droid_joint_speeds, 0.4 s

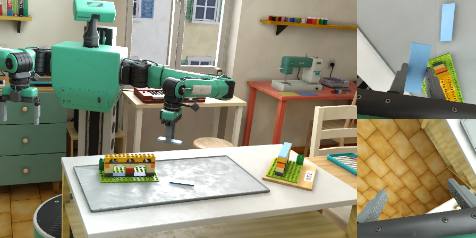R joints 102 25 -91 86 -80 94 -119, 633 -87 1000, 0 0 -100, 0 100 0, 110. L joints 80 81 -72 117 92 -98 -68, 463 448 932, 0 1 -100, 97 -24 0, 31. Torso joints 540. Base. Camera 2073 569 1514, -95 -6 -29, -9 99 9

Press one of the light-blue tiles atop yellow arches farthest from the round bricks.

[0.00, 0.00, 0.00, 0.00, 0.00, 0.00, 0.00, 0.00, 0.22, -0.43, -0.18, -0.17, 0.00, -0.04, 0.92, 1.00, -0.002, 0.000, 0.000, 0.000]
